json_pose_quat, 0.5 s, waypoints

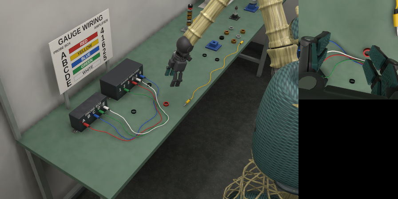R 612 -335 119, 24 -3 -97, -47 87 -14, 75. Base. Camera 454 1111 1226, 15 -74 -65, -98 -19 0
{"arm": {"position": [0.612, -0.335, 0.119], "rotation": [0.113, -0.248, 0.961, -0.044], "gripper": 0.075}, "base": [0.000, 0.000, 0.000]}

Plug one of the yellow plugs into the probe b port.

{"arm": {"position": [0.519, -0.307, 0.095], "rotation": [0.053, -0.509, 0.858, -0.041]}}
